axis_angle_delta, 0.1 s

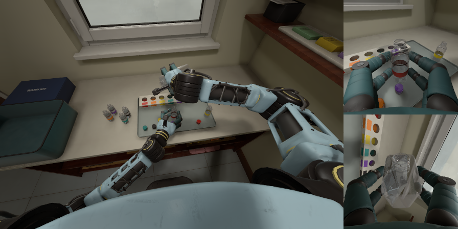R 521 -63 277, 84 10 -54, 49 29 82, 50, tips 19 -33 131, 19 33 131, -19 33 131, -19 -33 131. L 445 -69 117, 84 -49 -23, -50 -86 0, 25, tips 19 19 130, 19 -22 130, -19 -22 131, -19 20 131. Base. Head -8 56. Camera 122 -11 603, 55 -8 -83, -14 -99 0

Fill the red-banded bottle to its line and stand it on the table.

right position: 0.1 0.1 0.0; rotation: -0.90 -0.36 -0.25 0.2; gripper: 3.5; thumb: 0.0 1.9 -0.4; index: 0.0 -2.7 -0.8; middle: 0.0 -2.8 -0.8; ring: 0.0 2.8 -0.8
left position: 2.1 4.7 4.9; rotation: 0.00 0.04 -1.00 14.5; gripper: 1.1; thumb: 0.0 -1.5 -0.6; index: 0.0 2.4 -1.0; middle: 0.0 2.6 -1.1; ring: 0.0 -2.5 -1.1
base: 0.0 0.0 0.0
